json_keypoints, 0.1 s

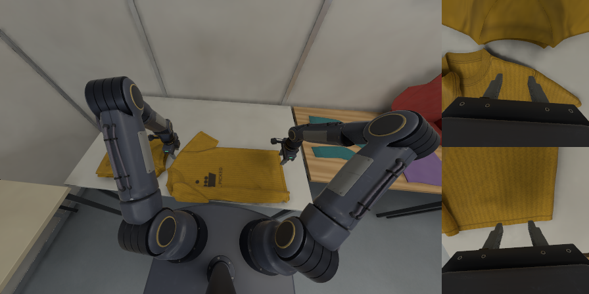R 480 -291 76, 0 0 -100, 100 1 0, 50. L 457 310 75, 0 0 -100, 100 1 0, 50. Base. Head 6 56. Camera 44 7 795, 55 6 -83, 10 -100 0
{"right": {"points": [479.9, -291.2, 195.6, 444.8, -291.4, 75.6, 514.8, -291.0, 75.5]}, "left": {"points": [456.9, 309.5, 195.4, 492.5, 310.5, 75.6, 422.1, 309.4, 75.3]}, "base": [0.0, 0.0, 0.000], "head": [0.099, 0.979]}

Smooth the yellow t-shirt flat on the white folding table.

{"right": {"points": [480.1, -293.4, 175.3, 444.8, -294.3, 55.4, 514.8, -292.6, 55.2]}, "left": {"points": [453.1, 307.3, 175.3, 488.7, 308.7, 55.4, 418.3, 306.7, 55.2]}}
